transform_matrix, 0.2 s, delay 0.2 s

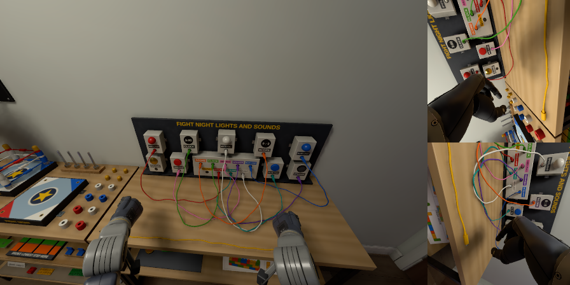R 402 -240 102, 22 -70 -67, 93 35 -6, 7, tips 15 31 125, 15 63 125, 7 43 74, -10 40 66, -21 39 59. L 418 362 122, 33 80 -50, -91 41 5, 8, tips 15 -30 124, 15 -63 125, 7 -44 74, -10 -40 66, -21 -39 59. Base. Camera 120 7 627, 84 7 -54, 8 -100 0
right matrix: -0.281 0.934 0.222 0.402 0.616 0.353 -0.704 -0.240 -0.736 -0.061 -0.675 0.102; gripper: 0.007; thumb: 0.015 0.031 0.125; index: 0.015 0.063 0.125; middle: 0.007 0.043 0.074; ring: -0.010 0.040 0.066; little: -0.021 0.039 0.059
left matrix: -0.245 -0.911 0.332 0.418 -0.440 0.410 0.799 0.362 -0.864 0.050 -0.501 0.122; gripper: 0.008; thumb: 0.015 -0.030 0.124; index: 0.015 -0.063 0.125; middle: 0.007 -0.044 0.074; ring: -0.010 -0.040 0.066; little: -0.021 -0.039 0.059
base: 0.000 0.000 0.000

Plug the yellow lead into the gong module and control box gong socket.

right matrix: -0.085 0.992 0.098 0.392 0.638 0.130 -0.759 -0.241 -0.766 -0.002 -0.643 0.069; middle: 0.007 0.043 0.073; little: -0.021 0.040 0.059
left matrix: -0.068 -0.988 0.139 0.401 -0.559 0.153 0.815 0.436 -0.826 -0.022 -0.563 0.101; thumb: 0.015 -0.031 0.124; index: 0.015 -0.062 0.126; middle: 0.006 -0.044 0.075; little: -0.022 -0.039 0.059
